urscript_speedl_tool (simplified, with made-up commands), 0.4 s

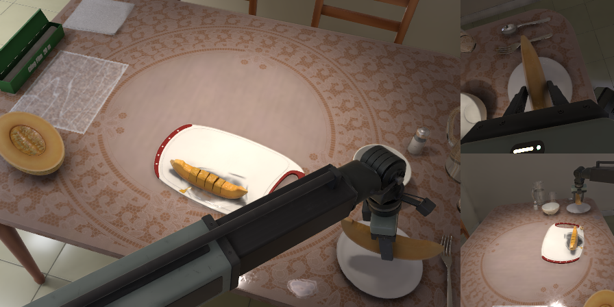R 380 896 477, 31 94 -10, -32 0 -95, 49. Camera 981, 2 78 63, 100 -3 0

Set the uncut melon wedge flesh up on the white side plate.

speedl(in_tool([-0.035, 0.001, 0.093, 0.00, 0.00, 0.00]), a=5)
rq_move(147)
